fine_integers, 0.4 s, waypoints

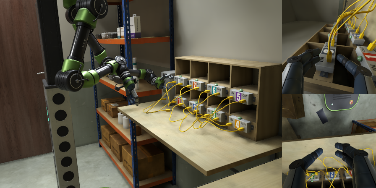R 284 -213 1026, 26 0 -96, 0 100 0, 30, tips 0 -24 146, 12 23 147, -12 23 147. L 663 12 1061, 31 -93 17, 8 -15 -99, 41, tips 0 29 145, 12 -29 147, -12 -30 147. Base. Camera -235 -1491 1402, 39 89 -23, 91 -41 -5
28409,-21321,102553,20,28753,9,3026,0,-2425,14552,1152,2323,14665,-1152,2298,14678,66323,1171,106101,-2761,18474,-21826,4133,0,2919,14517,1152,-2880,14663,-1151,-2968,14670,0,0,0

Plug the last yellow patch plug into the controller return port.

28427,-21314,102547,22,28754,16,2964,0,-2428,14563,1151,2314,14674,-1152,2287,14687,63937,3436,108504,-2738,18533,-21763,4613,0,3141,14525,1152,-3102,14651,-1152,-3225,14655,-16,-1,0
